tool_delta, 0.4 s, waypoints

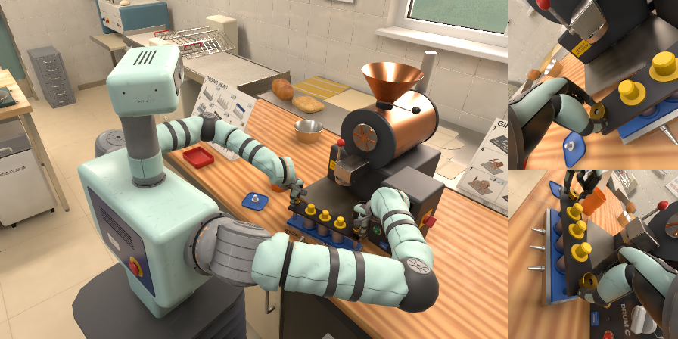R 305 745 751, 0 100 -2, -17 2 99, 13, tips 14 22 104, 12 58 105, 5 37 54. L 128 744 886, 0 100 -2, -49 -1 -87, 13, tips 14 -22 104, 12 -58 105, 5 -37 53. Base. Camera 870, -1 57 82, 100 1 0

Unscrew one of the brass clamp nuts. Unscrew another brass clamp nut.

R499501500498500445499t500499500i500500500m500500500 L500499500502499446499t500500500i500499500m500501501 B500499500
